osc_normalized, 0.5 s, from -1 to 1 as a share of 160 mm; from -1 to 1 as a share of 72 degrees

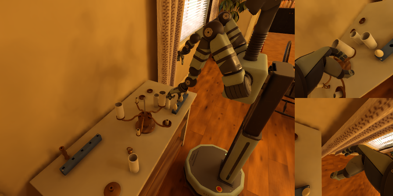R 523 -242 1093, 0 0 -100, 71 -71 0, 68, tips 13 -1 104, 20 79 105, 6 80 105, -8 34 55. L 408 145 987, -1 1 -100, -100 0 1, 41, tips 12 -12 104, 20 -66 105, 6 -66 106, -8 -34 55. Base. Camera 118 970 1642, 42 -68 -60, -86 -51 -2

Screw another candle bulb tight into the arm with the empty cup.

[0.001, -0.002, -0.001, 0.000, 0.000, 0.000, -0.70, 0.000, 0.000, 0.000, 0.000, 0.000, 0.000, 0.000, 0.000, 0.000, 0.000, 0.000, 0.000, 0.082, -0.503, -0.435, 0.001, -0.001, -0.007, -0.03, 0.000, 0.000, 0.000, 0.000, 0.000, 0.000, 0.000, 0.000, 0.000, 0.000, 0.000, 0.000, 0.000, 0.000, 0.000]
